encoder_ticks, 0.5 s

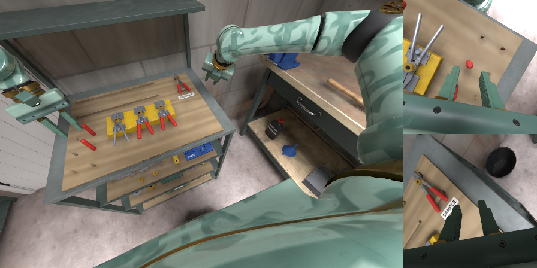R joints 111 46 -111 96 89 -66 113, 630 -254 125, 50 3 -87, -52 -79 -33, 29. L joints 102 40 -98 69 148 -118 -92, 546 282 124, -28 -11 -95, -32 95 -2, 34. Torso joints 280. Base. Camera 156 -26 483, 52 -20 -83, -36 -93 0
3307,2573,782,3139,3066,1301,3331,29,3213,2501,935,2836,3729,700,997,34,280,0,0,2048

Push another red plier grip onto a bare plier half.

3308,2574,782,3139,3067,1300,3331,29,3199,2482,906,2792,3736,713,965,34,279,0,0,2048
